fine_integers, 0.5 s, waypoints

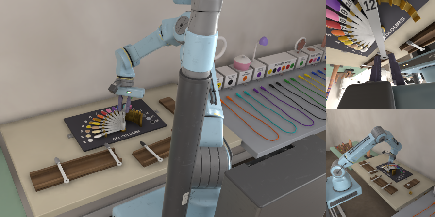R 555 -3 913, -28 25 -93, -65 -76 0, 17. Base. Camera -444 513 1679, 68 -48 -56, -53 -84 8
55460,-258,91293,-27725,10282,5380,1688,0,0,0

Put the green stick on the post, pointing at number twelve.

55455,-255,90782,-27727,10287,5377,0,1,-6,-1
